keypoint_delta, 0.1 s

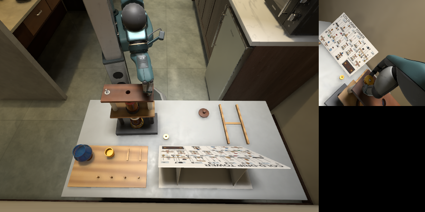R -45 461 366, 0 100 0, 16 0 -99, 17, tips 17 24 124, 15 69 125, 7 45 69. Base. Camera 787, 0 85 53, 100 1 0

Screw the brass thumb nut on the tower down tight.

R500500500500500495499500504t486502500i512498500m500500500
